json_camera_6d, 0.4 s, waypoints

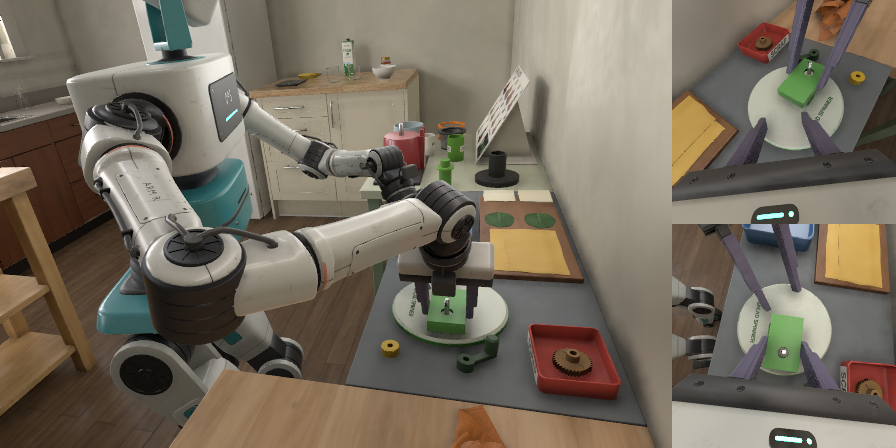R 186 139 746, 21 60 77, 96 3 -29, 59. L 197 104 848, 37 89 -26, -89 27 -36, 64. Base. Camera 497, -10 -90 -42
{"right": {"position": [0.186, 0.139, 0.746], "rotation": [0.200, -0.803, 0.562, 0.956, 0.034, -0.291], "gripper": 0.059}, "left": {"position": [0.197, 0.104, 0.848], "rotation": [0.256, -0.366, -0.895, -0.892, 0.268, -0.365], "gripper": 0.064}, "base": [0.000, 0.000, 0.000]}

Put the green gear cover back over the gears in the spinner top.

{"right": {"position": [0.187, 0.146, 0.749], "rotation": [0.198, -0.804, 0.561, 0.956, 0.032, -0.292], "gripper": 0.078}, "left": {"position": [0.198, 0.108, 0.851], "rotation": [0.257, -0.355, -0.899, -0.891, 0.272, -0.363], "gripper": 0.064}, "base": [0.000, 0.000, 0.000]}
